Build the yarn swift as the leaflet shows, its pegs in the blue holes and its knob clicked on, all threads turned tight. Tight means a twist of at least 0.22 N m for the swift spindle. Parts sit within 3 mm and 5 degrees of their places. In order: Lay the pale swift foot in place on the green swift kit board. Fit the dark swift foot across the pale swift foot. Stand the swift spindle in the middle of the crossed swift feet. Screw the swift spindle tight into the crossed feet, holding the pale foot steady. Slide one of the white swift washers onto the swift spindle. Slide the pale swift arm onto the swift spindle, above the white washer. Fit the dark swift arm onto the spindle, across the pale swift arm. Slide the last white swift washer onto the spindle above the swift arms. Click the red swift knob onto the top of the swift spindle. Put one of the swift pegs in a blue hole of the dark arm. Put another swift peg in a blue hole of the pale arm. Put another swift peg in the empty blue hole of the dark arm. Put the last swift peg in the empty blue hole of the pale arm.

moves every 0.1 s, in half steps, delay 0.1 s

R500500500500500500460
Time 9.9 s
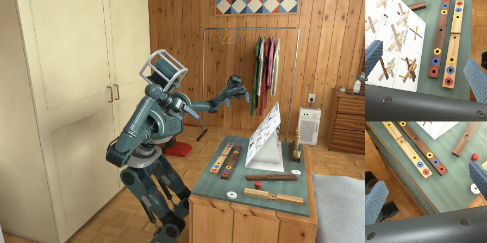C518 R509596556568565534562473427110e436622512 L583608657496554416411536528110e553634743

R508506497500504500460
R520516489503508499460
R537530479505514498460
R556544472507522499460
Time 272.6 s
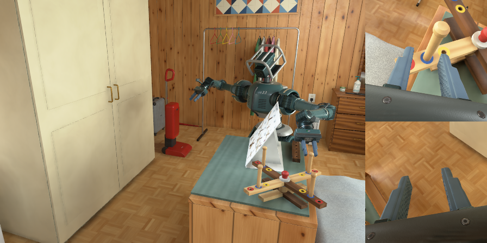C518 R517631783436557449438500578041e585620876 L650637544490560421401498512034e711615639

L514434528498504499500
L505416528496502498500
L497406527496500498500
L493404527497496501500
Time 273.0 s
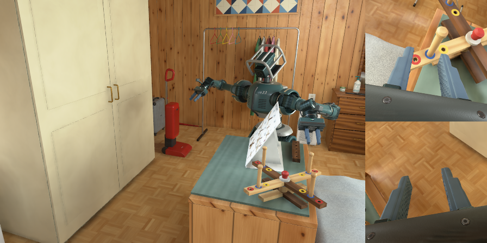C518 R517631783436557449438500578041e585620876 L653621551487559420401499515034e713613640

L486414527499494502500e476470494
L485428524498492499500
L486446518497492497500
L486470512499494497500
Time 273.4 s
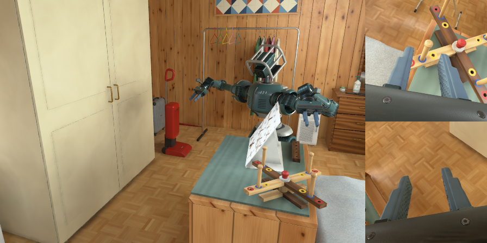C518 R517631783436557449438500578041e585620876 L650603556491558419401499511034e708607638

L492486503
hold
L500500500
hold
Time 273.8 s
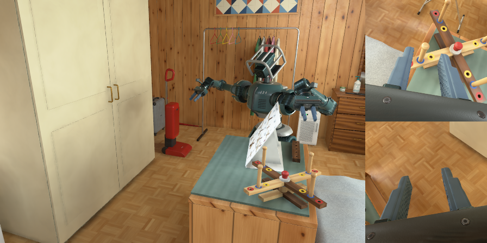C518 R517631783436557449438500578041e585620876 L648601557493558419400500509034e706606638

hold
hold
hold
hold
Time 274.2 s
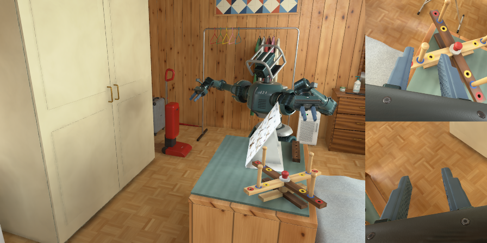C518 R517631783436557449438500578041e585620876 L648601557493558419400500509034e706606638

hold
hold
hold
hold
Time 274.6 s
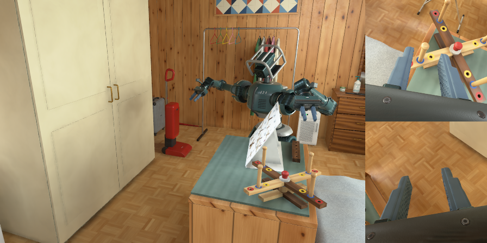C518 R517631783436557449438500578041e585620876 L648601557493558419400500509034e706606638

done
